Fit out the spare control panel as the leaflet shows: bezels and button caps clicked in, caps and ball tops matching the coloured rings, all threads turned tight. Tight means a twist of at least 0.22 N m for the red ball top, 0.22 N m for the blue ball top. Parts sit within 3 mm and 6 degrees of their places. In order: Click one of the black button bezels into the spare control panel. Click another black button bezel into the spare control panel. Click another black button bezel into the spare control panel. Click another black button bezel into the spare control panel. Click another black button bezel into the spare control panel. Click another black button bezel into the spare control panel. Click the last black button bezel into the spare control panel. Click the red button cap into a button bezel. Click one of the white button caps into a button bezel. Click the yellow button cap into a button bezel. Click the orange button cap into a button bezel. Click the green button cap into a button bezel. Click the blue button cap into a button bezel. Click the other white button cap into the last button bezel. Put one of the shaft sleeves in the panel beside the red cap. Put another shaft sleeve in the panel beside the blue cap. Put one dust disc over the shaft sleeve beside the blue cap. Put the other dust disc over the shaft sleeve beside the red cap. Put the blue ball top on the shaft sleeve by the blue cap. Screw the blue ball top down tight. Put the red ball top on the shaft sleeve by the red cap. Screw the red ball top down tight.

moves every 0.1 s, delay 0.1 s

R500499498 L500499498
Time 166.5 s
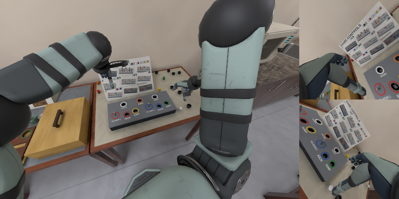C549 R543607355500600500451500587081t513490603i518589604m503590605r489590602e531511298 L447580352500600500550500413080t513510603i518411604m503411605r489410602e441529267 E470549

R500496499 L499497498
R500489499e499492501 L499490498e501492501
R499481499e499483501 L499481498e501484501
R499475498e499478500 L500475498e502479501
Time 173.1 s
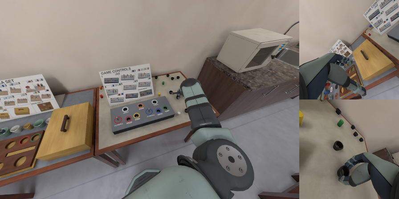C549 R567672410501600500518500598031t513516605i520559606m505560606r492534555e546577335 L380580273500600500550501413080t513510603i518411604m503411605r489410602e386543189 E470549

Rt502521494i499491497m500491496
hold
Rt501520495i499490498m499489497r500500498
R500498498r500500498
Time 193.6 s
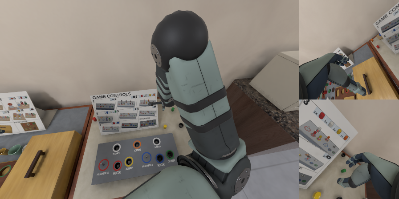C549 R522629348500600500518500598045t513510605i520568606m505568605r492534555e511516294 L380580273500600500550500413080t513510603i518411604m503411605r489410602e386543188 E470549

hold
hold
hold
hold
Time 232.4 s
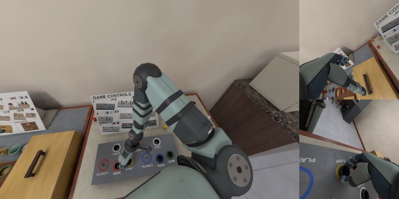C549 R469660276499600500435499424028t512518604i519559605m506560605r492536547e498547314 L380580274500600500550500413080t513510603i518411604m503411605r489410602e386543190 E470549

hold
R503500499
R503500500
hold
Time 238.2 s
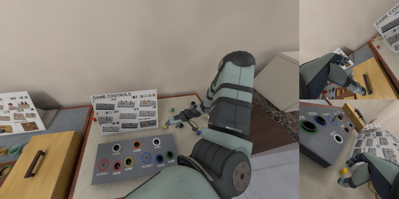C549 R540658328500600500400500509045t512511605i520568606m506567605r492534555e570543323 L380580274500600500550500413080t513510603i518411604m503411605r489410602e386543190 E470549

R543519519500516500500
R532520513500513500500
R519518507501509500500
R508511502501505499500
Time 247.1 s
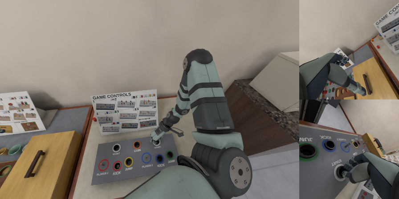C549 R510658304500600500413500451007t513531603i519549604m505550604r492534555e540544329 L380580274500600500550500413080t513510603i518411604m503411605r489410602e386543190 E470549

R501501500
hold
R501502499
R501506499
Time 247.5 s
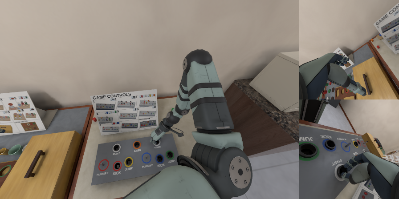C549 R510659304500600500413500451014t512526604i520553605m505552605r492534555e540544329 L380580274500600500550500413080t513510603i518411604m503411605r489410602e386543190 E470549

R501509499
R501508500
hold
Rt501504499m500499499
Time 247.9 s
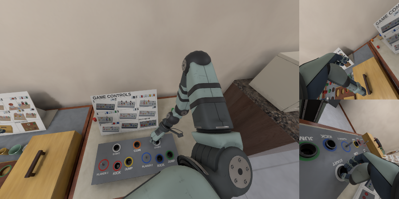C549 R510660305500600501413500451015t512525604i519552605m505551605r492534555e539545330 L380580274500600501550501413080t513510603i518411604m503411605r489410602e386543190 E470549

Rt501510498i500497500m500497499r500500498
Rt502516495i499494498m500494497
Rt502520493i499492497m500493497r500500498
R502506500t502518494r500500498
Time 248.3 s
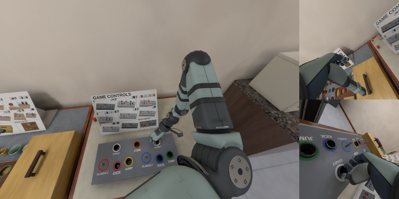C549 R510660304500600500413500451005t513531603i519551604m505547603r492534553e539546330 L380580274500600500550501413080t513510603i518411604m503411605r489410602e386543190 E470549

R504498502501501500500t500501500i500501500m500503501r500500499
R508490505501503500500t499482505i500511502m500515503r500500501
R517483514500509500500t499472505i501519502m500519503r500500503
R527482524500515500500t499475503i501517501m500518502
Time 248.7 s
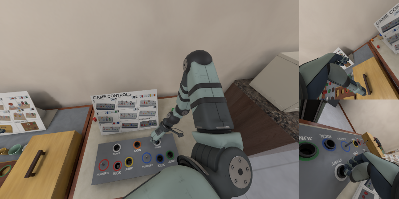C549 R511658305500600500412500452002t514536601i519551604m505550603r492534552e541544329 L380580274500600500550500413080t513510603i518411604m503411605r489410602e386543190 E470549

R532487530500518500500
R534492533500519500500i500504500
R535496534500519500500t500497500
R535498535500519500500
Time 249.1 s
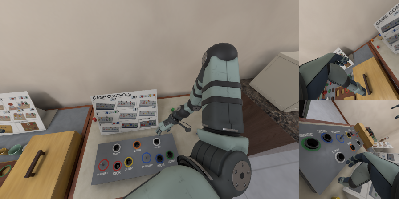C549 R525653319500600500402500479044t513512604i520568605m505567605r492534555e558537324 L380580274500600501550501413080t513510603i518411604m503411605r489410602e386543190 E470549

R535499534500519500500
R535500534500519500500
R535501534500519500500
R535501533500519500500
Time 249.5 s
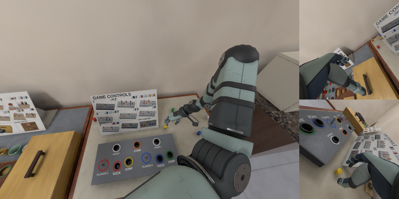C549 R540652333500600500400500506045t513510604i520569605m505568605r492534555e569539321 L380580274500600500550500413080t513510603i518411604m503411605r489410602e386543190 E470549

R535502533501519499500
R535503534501519499500
R534503534500519500500
R534504533500519500500
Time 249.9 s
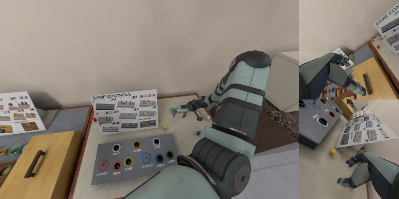C549 R555653348500600500406500534045t513510604i520569605m505568605r492534555e578543319 L380580274500600500550501413080t513510603i518411604m503411605r489410602e386543190 E470549

R534504533501519500500
R534505533501519500500
R534505534500519499500
R534506533500519499500
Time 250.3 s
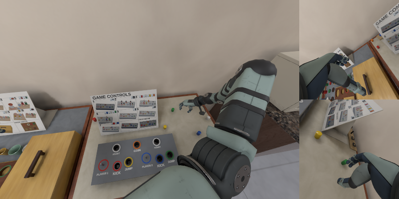C549 R569656362500600500419500558045t513510604i520569605m505568605r492534555e584549317 L380580274500600500550500413080t513510603i518411604m503411605r489410602e386543190 E470549

R534507533501519500500
R534509532501519500500e515524496
R533510533501519499500e513526497
R532511532501518499500
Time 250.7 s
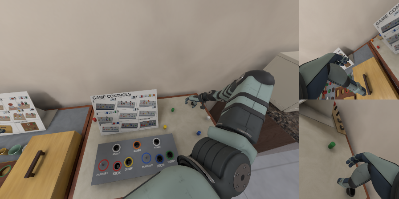C549 R584659377500600500438500579045t513510604i520569605m505568605r492534555e590559316 L380580274500600500550500413080t513510603i518411604m503411605r489410602e386543190 E470549

R531514530500518500500
R528516527500517500500
R520517519501514499500
R512516510501510499500
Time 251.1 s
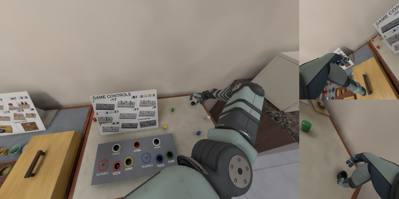C549 R596665389500600500460501592045t513510604i520569605m505568605r492534555e591573317 L380580274500600500550500413080t513510603i518411604m503411605r489410602e385543190 E470549

R504509503501505500500
R500502500501502500500
hold
hold
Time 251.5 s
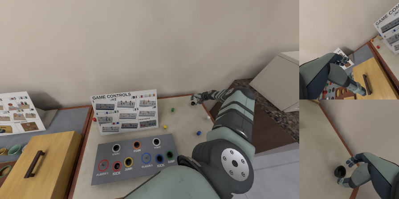C549 R599669391500600500467500594045t513510604i520569605m505568605r492534555e590576318 L380580274500600500550500413080t513510603i518411604m503411605r489410602e385543189 E470549

hold
hold
R499499498
R498498498
hold
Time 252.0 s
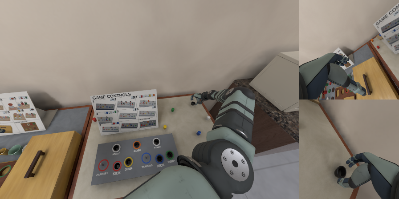C549 R598669391501600500467500594045t513510604i520569605m505568605r492534555e590575318 L380580274500600500550500413080t513510603i518411604m503411605r489410602e385543189 E470549

hold
hold
R500504499t500504500i500496500m500496500
R500508499t500506500i500495500m500495500
R500509499i500495500m500495500
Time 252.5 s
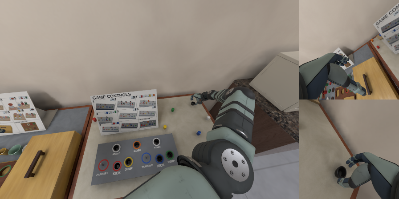C549 R598670391501600500466500594042t513512604i520567605m505566605r492534555e590577318 L380580274500600500550500413080t513510603i518411604m503411605r489410602e386543190 E470549

R499507499t500505500i500495500m500495500
R499504498t500504500i500495500m500495500
Rt500504500i500496500m500495500
Rt500499500i500496500m500500499
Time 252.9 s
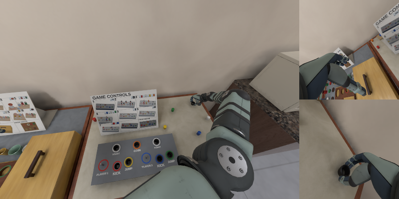C549 R598673391501600501466500594032t513516605i520561605m505561605r492534555e589579319 L380580274500600500550500413080t513510603i518411604m503411605r489410602e386543189 E470549

Rt500504499i500499500m500498499
Rt501512497i499496499m500495498r500500498
Rt502520495i499493498m500491497
Rt502520495i499491498m500490497r500500498
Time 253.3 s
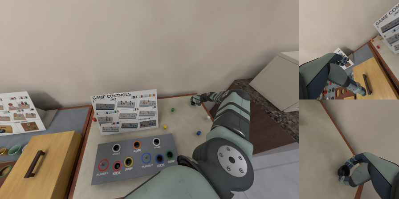C549 R598673391501600501466500594030t513518604i520560605m505560605r492534554e589579319 L380580274500600500550500413080t513510603i518411604m503411605r489410602e385543190 E470549

Rt501516497i499492499m500491498r500500498
Rt501513498i499494499m499492498r500500498
Rr500500498
R500499499r500500498
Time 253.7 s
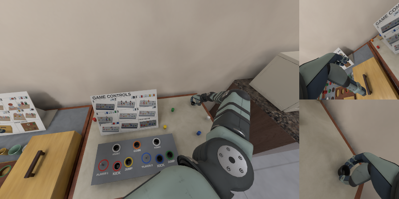C549 R598673391501600501466500594029t513518604i520559605m505560605r492534552e589579319 L380580274500600500550500413080t513510603i518411604m503411605r489410602e386543190 E470549

R501498499m500493498r500500498
hold
R500499499t500514497r500501498
hold
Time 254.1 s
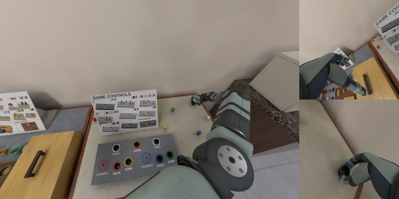C549 R598673391501600500466500594029t513518605i520559605m505559605r492534550e589579319 L380580274500600500550500413080t513510603i518411604m503411605r489410602e385543190 E470549

hold
R496490496500497500500r500501498
R490481491500494500500
R480478483500490500500
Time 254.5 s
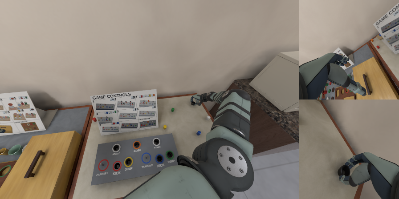C549 R597671390501600500464500593029t512518605i520559605m505560605r492536547e590575318 L380580274500600500550500413080t513510603i518411604m503411605r489410602e385543189 E470549

R472481475500487500500e502467497
R466483470500485500500e496466499
R462484468500484500500t501516496i499493498m500492497e493467500
R460486466500483500500t501518495i499492498m500491497
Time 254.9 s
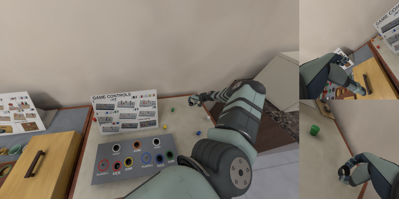C549 R585664380501600501447500585029t512518605i520559605m505560605r492536547e590560317 L380580274500600500550500413080t513510603i518411604m503411605r489410602e385543190 E470549

R459488465500483500500t501520495i499491498m500490497
R460490464499483500500
R460490464499483500500
R459491464499483500500
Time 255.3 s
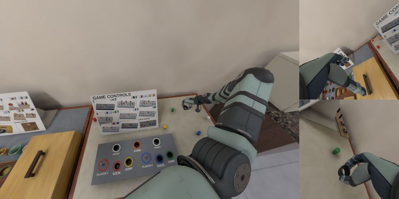C549 R567659366501600500428500569028t512518604i520559605m505560605r492536547e584549318 L380580274500600500550500413080t513510603i518411604m503411605r489410602e385543190 E470549

R460492465500483501500t502517495i499492498m500491497e486485502
R459493465500483501500t502519495i499491498m500490497e486487502
R459493465500483500500t502516496i499493498m500491497e483488504
R459494465499483500500t501513497i499494499m500493498
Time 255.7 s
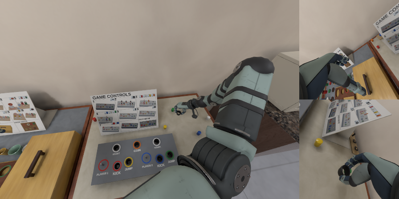C549 R550656351500600501413500549028t512519604i520559605m505560605r492536547e577543319 L380580274500600500550500413080t513510603i518411604m503411605r489410602e386542190 E470549

R459495464499483500500
R459495465500483501500
R460495465500483501500
R459495464500483500500
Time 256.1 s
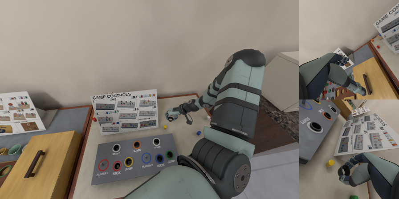C549 R532654337500600500403500526029t512518604i520560605m505560605r492536547e568540322 L380580274500600500550500413080t513510603i518411604m503411605r489410602e386543190 E470549

R459495465500483500500
R460496465500483500500
R460496464499483500500
R459496464499483500500
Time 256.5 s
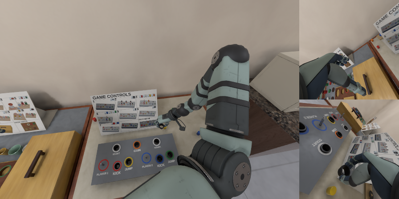C549 R515652322500600501400500501029t512518604i520560605m505560605r492536547e555538325 L380580274500600500550500413080t513510603i518411604m503411605r489410602e386543190 E470549

R459497464500483501500
R459498464500483501500
R460498465500483500500
R460498465500483500500
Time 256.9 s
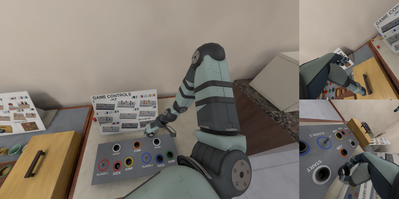C549 R497651308500600500403500476029t512518604i520560605m505560605r492536547e537538326 L380580274500600500550500413080t513510603i518411604m503411605r489410602e386543190 E470549

R459498464500483501500
R459499465500483501500
R460500465500483500500
R461501465500483500500
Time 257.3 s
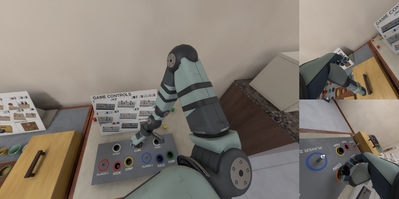C549 R479651293500600500412500453029t512518604i520560605m505560605r492536547e516538321 L380580274500600500550500413080t513510603i518411604m503411605r489410602e386543190 E470549

R461502465500484501500
R461504466500484501500
R463506468499484500500
R470508473499487500500
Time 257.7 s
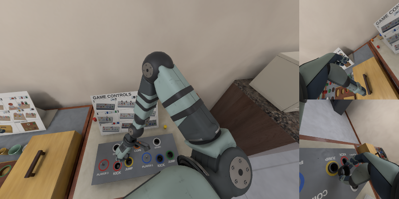C549 R464652280499600500424500435029t512518604i520560605m505560605r492536547e503540314 L380580274500600500550500413080t513510603i518411604m503411605r489410602e386543190 E470549

R479510481500490501500e482516493
R490508490500494501500t501514497m500492498e492514500
R497504497t501513497m500493498e498507502
Re500502502
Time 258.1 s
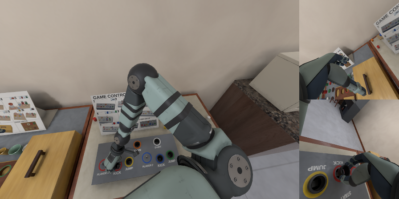C549 R454656271499600499435499424029t512518604i520560605m505560606r492536547e495546310 L380580274500600500550500413080t513510603i518411604m503411605r489410602e387542190 E470549

hold
hold
hold
R502502500
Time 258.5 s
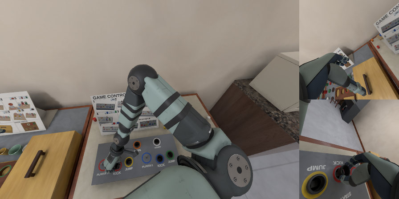C549 R454656271499600500435499424029t512518604i520560605m505560606r492536547e495547310 L380580274500600500550501413080t513510603i518411604m503411605r489410602e386543190 E470549

R502504500
R502505500
R501505500
R501505500
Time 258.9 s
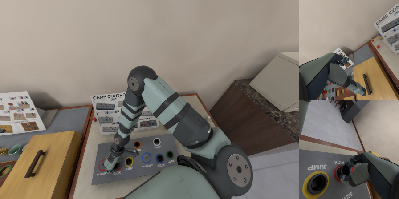C549 R454658271499600499435499424029t512518604i520560605m505560606r492536547e494548311 L380580274500600500550500413080t513510603i518411604m503411605r489410602e386543190 E470549

R501505499e501509505
R502504499e502507505
Re501504503
hold
